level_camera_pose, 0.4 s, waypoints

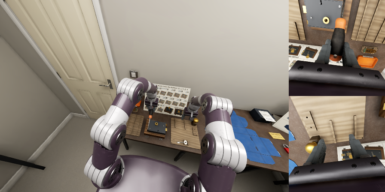R 360 718 445, 1 100 1, -98 0 20, 60. L 59 633 477, 5 100 -3, -96 6 29, 32. Base. Camera 1748, 0 71 71, 100 0 0
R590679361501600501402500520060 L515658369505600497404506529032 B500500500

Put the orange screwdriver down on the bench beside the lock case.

L511667378519598494405517476020
